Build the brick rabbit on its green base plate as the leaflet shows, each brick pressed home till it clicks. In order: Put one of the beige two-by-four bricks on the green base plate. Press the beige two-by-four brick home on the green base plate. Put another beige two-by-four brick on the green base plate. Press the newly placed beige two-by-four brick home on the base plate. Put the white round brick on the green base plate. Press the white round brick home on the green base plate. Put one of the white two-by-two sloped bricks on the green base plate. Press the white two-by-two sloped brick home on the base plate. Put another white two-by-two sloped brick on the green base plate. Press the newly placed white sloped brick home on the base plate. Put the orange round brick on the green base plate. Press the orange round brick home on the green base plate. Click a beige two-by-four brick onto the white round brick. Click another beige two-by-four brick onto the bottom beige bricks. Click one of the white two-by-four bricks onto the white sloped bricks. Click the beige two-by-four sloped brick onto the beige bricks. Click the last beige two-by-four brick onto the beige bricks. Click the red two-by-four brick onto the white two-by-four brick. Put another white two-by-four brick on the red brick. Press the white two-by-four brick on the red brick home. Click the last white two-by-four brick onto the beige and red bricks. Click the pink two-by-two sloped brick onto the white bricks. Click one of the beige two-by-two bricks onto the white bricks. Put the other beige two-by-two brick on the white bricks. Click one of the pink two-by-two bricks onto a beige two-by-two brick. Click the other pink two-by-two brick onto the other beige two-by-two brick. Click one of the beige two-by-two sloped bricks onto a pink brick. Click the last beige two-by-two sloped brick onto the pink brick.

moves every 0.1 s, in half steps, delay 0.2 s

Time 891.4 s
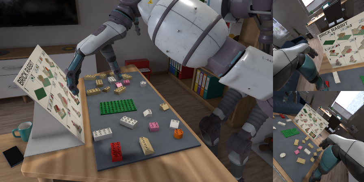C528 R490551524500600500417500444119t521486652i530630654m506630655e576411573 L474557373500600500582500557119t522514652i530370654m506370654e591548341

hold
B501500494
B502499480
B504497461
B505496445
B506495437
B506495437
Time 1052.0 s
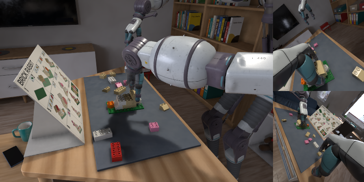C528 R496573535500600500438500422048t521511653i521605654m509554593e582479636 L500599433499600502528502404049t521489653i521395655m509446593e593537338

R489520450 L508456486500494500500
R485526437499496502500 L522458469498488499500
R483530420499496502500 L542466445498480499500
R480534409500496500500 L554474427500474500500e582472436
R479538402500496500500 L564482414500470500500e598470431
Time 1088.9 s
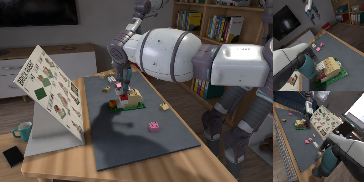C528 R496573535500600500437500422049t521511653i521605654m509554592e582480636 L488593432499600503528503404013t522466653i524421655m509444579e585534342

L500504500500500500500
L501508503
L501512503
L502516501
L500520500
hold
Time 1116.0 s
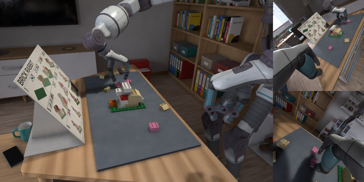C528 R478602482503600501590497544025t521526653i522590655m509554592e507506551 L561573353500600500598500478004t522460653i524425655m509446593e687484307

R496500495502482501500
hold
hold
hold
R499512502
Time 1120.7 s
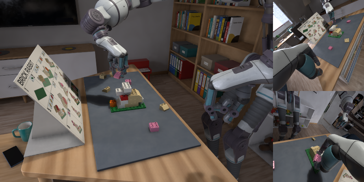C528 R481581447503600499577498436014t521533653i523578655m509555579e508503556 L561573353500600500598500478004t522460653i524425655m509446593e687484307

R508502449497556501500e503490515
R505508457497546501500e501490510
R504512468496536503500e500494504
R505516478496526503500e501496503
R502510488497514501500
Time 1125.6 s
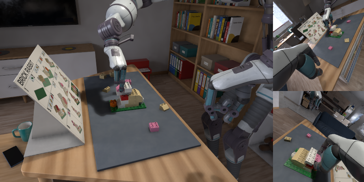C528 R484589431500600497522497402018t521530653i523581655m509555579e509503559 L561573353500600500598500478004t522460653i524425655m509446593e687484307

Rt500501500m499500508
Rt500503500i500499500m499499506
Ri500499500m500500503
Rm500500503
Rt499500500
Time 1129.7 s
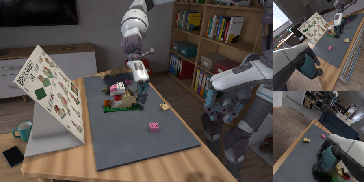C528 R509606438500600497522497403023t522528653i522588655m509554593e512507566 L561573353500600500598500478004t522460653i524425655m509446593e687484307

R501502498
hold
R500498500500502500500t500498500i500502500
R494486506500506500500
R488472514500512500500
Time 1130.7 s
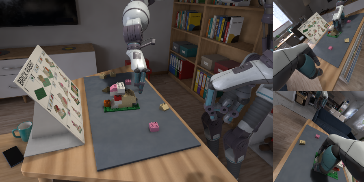C528 R505594444500600497506497400026t521526653i522590655m509554593e514501574 L561573353500600500598500478004t522460653i524425655m509446593e687484307

R430498585500570500500
R428508588500574500500
R426510587501574503500e547526556
R428510588501574503500e541520546
R427510585501574503500e533518535
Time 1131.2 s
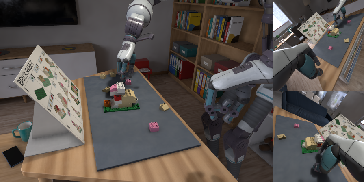C528 R488592464500600497449497414026t521526653i522590655m509554593e525501592 L561573353500600500598500478004t522460653i524425655m509446593e687484307

R429512586501574503500e527520526
R426512587501574503500e518518517
R429516586502574501500e510518506
R427516585502572501500e504516497
R431522583503570502500e497518489
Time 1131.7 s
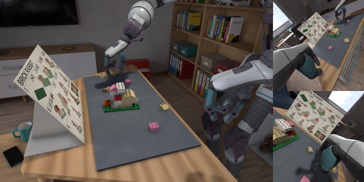C528 R470594486498600498408497462026t521526653i522590655m509554593e534505601 L561573353500600500598500478004t522460653i524425655m509446593e687484307

R436528579503568502500e491520483
R443524566503560502500
R453522556503550502500
R464516544503538499500
R475512532503528499500
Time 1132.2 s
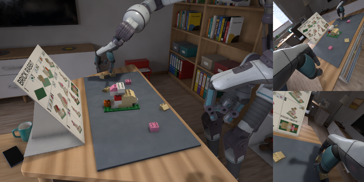C528 R453600507497600500402497521026t521526653i522590655m509554593e533510598 L561573353500600500598500478004t522460653i524425655m509446593e687484307

R486506517
R495504504502504501500
hold
hold
hold
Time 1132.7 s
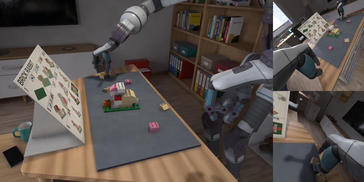C528 R449601511497600501406497534026t521526653i522590655m509554593e532512597 L561573353500600500598500478004t522460653i524425655m509446593e687484307

R502514497
R503528495500498500500
R503540495e495512488
R501540498
R500530500
R502520501
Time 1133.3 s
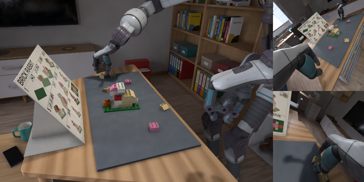C528 R450607510497600501406496533026t521526653i522590655m509554593e531514595 L561573353500600500598500478004t522460653i524425655m509446593e687484307

hold
hold
Rt500502500i500499500
Rt500505500i500496500
Rt500505500
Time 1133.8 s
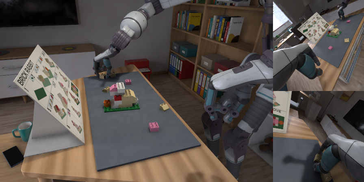C528 R450610510497600501406497533025t521527653i522590655m509554593e532515595 L561573353500600500598500478004t522460653i524425655m509446593e687484307

Rt500505500i500496500
Rt500506500i500496500
Rt500506500i500496500
Rt500507499i500495500
Rt500507499i500495500
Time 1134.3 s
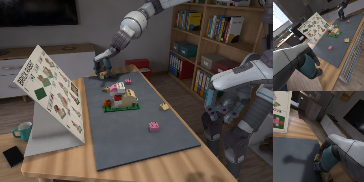C528 R450610510497600501406497533019t521530654i523585655m509554593e532515595 L561573353500600500598500478004t522460653i524425655m509446593e687484307

Rt500503499i500495500
Rt501508498i501494498m500500499
Rt502516496i502487496m500499496
Rt502523494i503481494
Rm500500496
Rt502522494i503481494m500500496
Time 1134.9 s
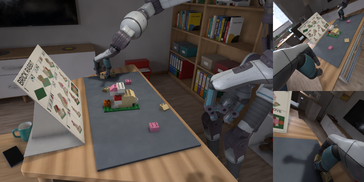C528 R450610510497600501406497533013t521533653i523580654m509554591e532515595 L561573353500600500598500478004t522460653i524425655m509446593e687484307

Rm500500496
Rm500500496
hold
Rm500500496
R498494499
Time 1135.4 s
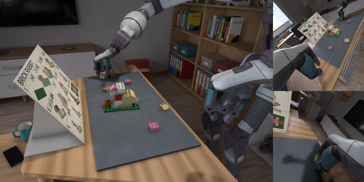C528 R450610510497600501406497533012t521534653i523580654m509554585e532515595 L561573353500600500598500478004t522460653i524425655m509446593e687484307

R499480497m500500496
R507468483500496500500
R519466462500492500500m500501498
R530468439500488500500e485494482
R537470420500486500500e480498475
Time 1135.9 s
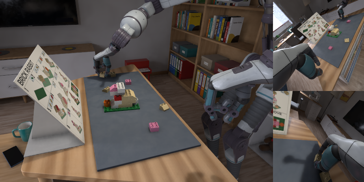C528 R450607509497600501405496532012t521534653i523580654m509554580e532514595 L561573353500600500598500478004t522460653i524425655m509446593e687484307

R541466413503484499500e476500469
R543466410501482498500e476504466
R544464405500480500500e475502463
R547466407500482500500e475504459
R545464406500482500500e472504455
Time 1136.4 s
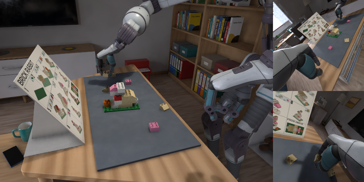C528 R459598490496600501402496520013t521534653i523580654m509555579e527514589 L561573353500600500598500478004t522460653i524425655m509446593e687484307

R545464406501482498500e472504452
R546468404499480497500e472504448
R544464405498482499500e471500445
R544466408498482499500e472502443
R544468412500482500500e473502442
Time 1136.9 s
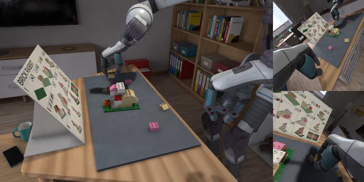C528 R471589466496600501400496503013t521534653i523580654m509555579e520515578 L561573353500600500598500478004t522460653i524425655m509446593e687484307

R538470418500484500500e476500443
R535478428500486500500
R529490443501488498500
R522498457499490497500
R513500473498494499500
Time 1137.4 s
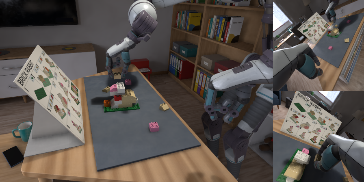C528 R481582445496600500401496489013t521534653i523580654m509555579e513515563 L561573353500600500598500478004t522460653i524425655m509446593e687484307

hold
hold
hold
hold
R497506498502500501500t504521494m500501500
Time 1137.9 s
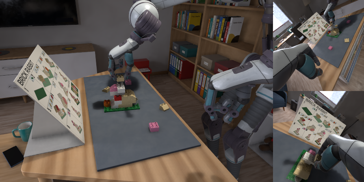C528 R484581439497600500401497484013t521534653i523580654m509555579e512517559 L561573353500600500598500478004t522460653i524425655m509446593e687484307

R495512497503500502500
R496516495
R497514496
R500508500
hold
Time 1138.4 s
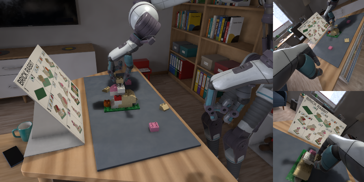C528 R483584438496600501401496484013t522535653i523580654m509556579e512518557 L561573353500600500598500478004t522460653i524425655m509446593e687484307

hold
hold
R501502503
R501502507503498499500e498490503
R500502509503496499500
R500502509500496500500
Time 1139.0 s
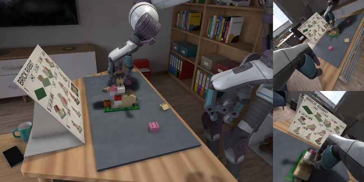C528 R483584438496600501401496484013t522535653i523580654m509556579e512518558 L561573353500600500598500478004t522460653i524425655m509446593e687484307

R499502502500502500500
R497502496500504500500
R500502496500502500500
R504502500500498500500
R501502503500500500500
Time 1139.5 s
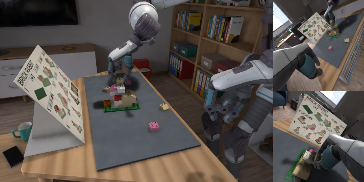C528 R483584439496600502401496484013t522535653i523580654m509556579e512517558 L561573353500600500598500478004t522460653i524425655m509446593e687484307

R494502503500502500500
R497502498500500500500
R503502495500496500500
R504502497500498500500t501521494i503480494
R500504500
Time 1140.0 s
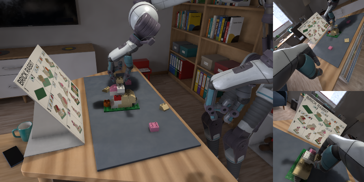C528 R483584439496600502402496483013t522535653i523581654m509556579e512517558 L561573353500600500598500478004t522460653i524425655m509446593e687484307

R499506502500502500500
R500508500
R500510500
hold
R500506500
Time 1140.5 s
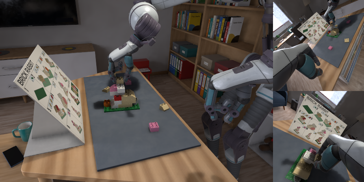C528 R483585439496600501401496483013t521535653i523581654m509556579e513518558 L561573353500600500598500478004t522460653i524425655m509446593e687484307

hold
hold
R501510498t504527492i505473491
R499512497t504529491i505472490
Ri505471489
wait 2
R501510498
R502508501
R500504500t503522493i504478493
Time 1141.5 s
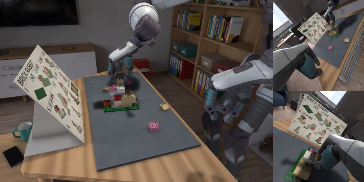C528 R483585439496600501401496483013t521535653i523580654m509556579e513518558 L561573353500600500598500478004t522460653i524425655m509446593e687484307

R500504500t501508498i501492498
Rt500499500i499500500
Ri500501500
Rt500499500
Ri500500499
Rt500497500i499502500
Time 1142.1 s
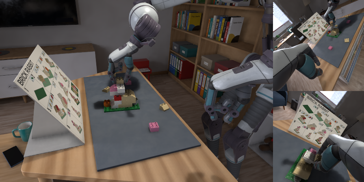C528 R483585439496600502401496483016t521533653i523582655m509556579e513518558 L561573353500600500598500478004t522460653i524425655m509446593e687484307

R500500500t500494500i499506500m500499504
Rt500494500i499507500m500500507
Rt500497500i499504500m500500507
Rm500500507
Rm500499506
Rm500500503
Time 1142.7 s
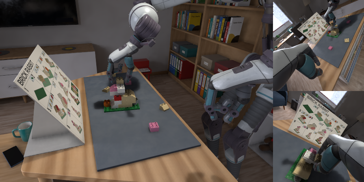C528 R483585439496600502401496483025t521527653i522589654m509555585e513518558 L561573353500600500598500478004t522460653i524425655m509446593e687484307

Rm500500503
Rt501500500
hold
R500492500m500500501
R500478500e495484502
R498464508e495476509
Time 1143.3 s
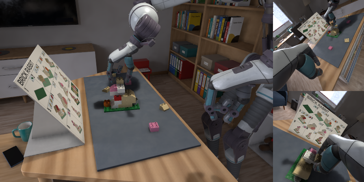C528 R483585439496600502401496483025t521527653i522589654m509554592e513518558 L561573353500600500598500478004t522460653i524425655m509446593e687484307

R496458520500498500500e500472525
R489472544500496500500t500499500i500501500e510476549
R482494570500494500500e523480574
R476516592498492499500e535486593
R474524600498492499500e543484599
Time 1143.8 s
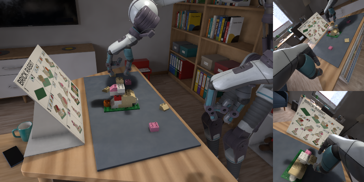C528 R482578445495600502402496481025t521526653i522590654m509554592e513513563 L561573352500600500598500478004t522460653i524425655m509446593e687484307

R473530602498492499500e547484597
R474528600500492500500e550480592
R476530601500490500500e553480586
R474528600498490499500e553478582
R476530601498492499500e554480576
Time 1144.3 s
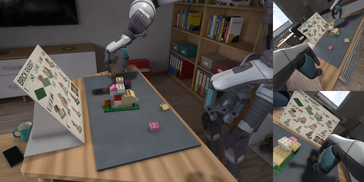C528 R475585472496600501404496473026t521526653i522590654m509554592e526507590 L561572353500600500598500478004t522460653i524425655m509446593e687484307

R474528600498492499500e553480569
R474526600500492500500e554476564
R476530601500492500500e552478559
R475528598498492499500e549478552
R474528596498492499500e545480546
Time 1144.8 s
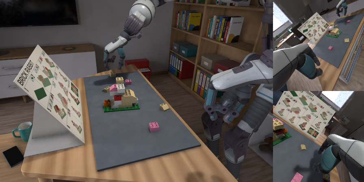C528 R470591495496600500406497467026t521526653i522590654m509554592e537503605 L561573353500600500598500478004t522460653i524425655m509446593e687484307

R478526584500492500500e539482537
R483528571500494500500
R486526554498496499500
R489522540
R494516524500498500500
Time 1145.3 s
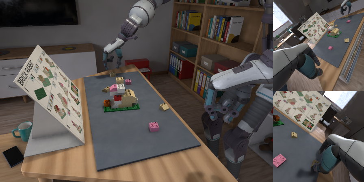C528 R465598516497600499408497461026t521526653i522590654m509554592e547499615 L561573353500600500598500478004t522460653i524425655m509446593e687484307

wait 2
R500500500
hold
R500502500
R503512499
R505526498
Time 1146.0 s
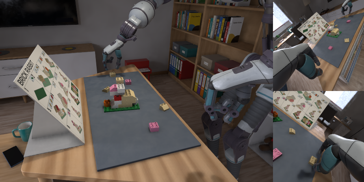C528 R463601520497600499409497460026t521526653i522590654m509554592e549498617 L561573353500600500598500478004t522460653i524425655m509446593e687484307

R505536498
R503538499
R500530500
R498518499
R500508500
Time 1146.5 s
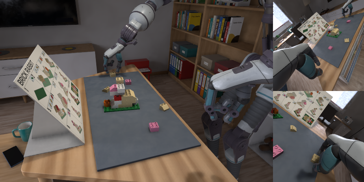C528 R464607520497600499409497460026t521526653i522590654m509554592e548501616 L561573353500600500598500478004t522460653i524425655m509446593e687484307

hold
hold
Rt500502500i500499500
Rt500505500i500496500
hold
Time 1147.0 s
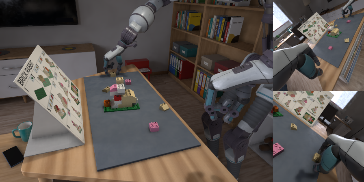C528 R464610520497600499409497460026t521526653i522590654m509554592e548502615 L561573353500600500598500478004t522460653i524425655m509446593e687484307

Rt500504500i501496500
Rt500503500i501496500
Rt500503500i501496500
Rt500503500i500496500
Rt500504500i500496500
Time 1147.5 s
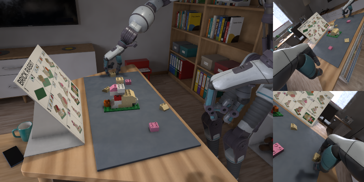C528 R464610520497600499409497460017t522532653i523584655m509554592e548502615 L561573353500600500598500478004t522460653i524425655m509446593e687484307

Rt500502500i500498500
Rt500510498i501491498m500500498
Rt501517495i502483495m500499496
Rt502520494i503481494
Rt502521494i503479494m500500496
Rm500500496
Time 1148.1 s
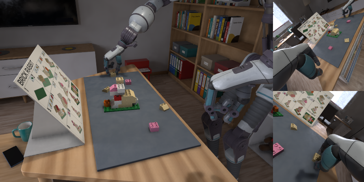C528 R464610520497600499409497460012t521535653i523581654m509554589e548502615 L561573353500600500598500478004t522460653i524425655m509446593e687484307

Rm500500496
Rm500500496
hold
Rm500500496
R499492497
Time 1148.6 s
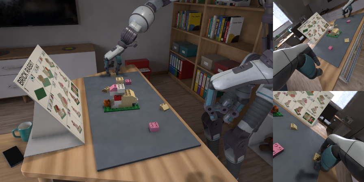C528 R464610520497600499409497460012t521535653i523581655m509554584e548502615 L561573353500600500598500478004t522460653i524425655m509446593e687484307

R501480494
R504468480500502500500m500501498
R510468457500504500500e485494490
R516466434500504500500
R519464417500506500500
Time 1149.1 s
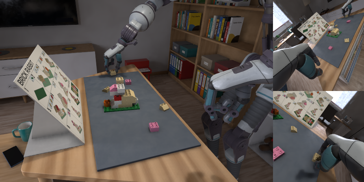C528 R465605516497600499408497461012t521535653i523581655m509555579e547501615 L561573353500600500598500478004t522460653i524425655m509446593e687484307

R524462408500506500500
R524460403500508500500
R522458402500508500500e452514450
R523456401500508500500e449512444
R523456401500506500500e449512440
